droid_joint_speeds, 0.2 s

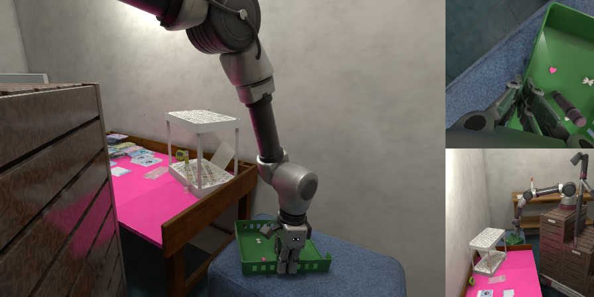R joints -24 95 63 3 21 29, 830 100 -11, 0 2 -100, 14 99 2, 3. Camera 557 -376 477, 19 94 -29, 98 -19 1

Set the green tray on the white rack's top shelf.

[0.00, 0.00, 0.00, 0.00, 0.00, 0.00, 1.00]
